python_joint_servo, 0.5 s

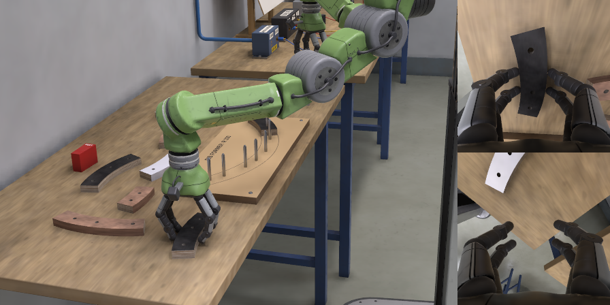R joints 50 -17 65 66 117 151 117, 334 -497 116, 0 0 -100, 65 -76 0, 65, tips 18 -40 146, 18 41 146, -18 41 147, -18 -40 146. L joints 39 23 30 39 143 113 -79, 493 527 19, 0 -1 -100, 100 -6 0, 45, tips 18 30 147, 18 -31 147, -18 -31 147, -18 31 147. Torso joints 787. Base. Camera 133 1780 710, 20 -91 -37, -98 -19 -5
right.servo_j([0.870, -0.303, 1.139, 1.152, 2.044, 2.640, 2.038])
right.gripper.move(0.065)
right.move_thumb(0.018, -0.040, 0.146)
right.move_index(0.018, 0.041, 0.146)
right.move_middle(-0.018, 0.041, 0.147)
right.move_ring(-0.018, -0.040, 0.146)
left.servo_j([0.677, 0.399, 0.522, 0.688, 2.501, 1.969, -1.387])
left.gripper.move(0.045)
left.move_thumb(0.018, 0.030, 0.147)
left.move_index(0.018, -0.031, 0.147)
left.move_middle(-0.018, -0.031, 0.147)
left.move_ring(-0.018, 0.031, 0.147)
torso.move(0.787)
base.move(0.000, 0.000, 0.000)

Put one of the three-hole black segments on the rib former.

right.servo_j([0.871, -0.303, 1.139, 1.152, 2.045, 2.639, 2.037])
right.gripper.move(0.066)
right.move_thumb(0.018, -0.041, 0.146)
right.move_ring(-0.018, -0.041, 0.146)
left.servo_j([0.676, 0.361, 0.628, 0.710, 2.428, 2.101, -1.449])
left.gripper.move(0.023)
left.move_thumb(0.018, -0.002, 0.135)
left.move_index(0.018, 0.012, 0.128)
left.move_middle(-0.018, 0.012, 0.128)
left.move_ring(-0.018, -0.012, 0.128)
